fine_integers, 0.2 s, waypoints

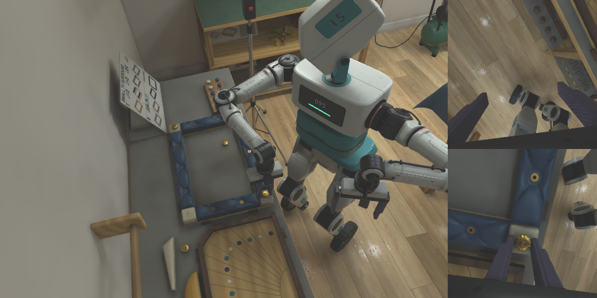R 433 -10 63, 0 0 -100, -89 46 0, 30. L 327 309 177, 0 0 -100, 60 -80 0, 128. Base. Camera 963 508 1242, -37 -53 -76, -74 66 -10
43276,-1002,6342,-16293,26801,-2,3021,32668,30904,17705,-29815,-9893,46,12800,0,0,0

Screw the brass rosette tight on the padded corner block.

43300,-1001,6323,-12047,28959,-12,0,32668,30900,17706,-29772,-9863,30,12800,-1,-5,-3
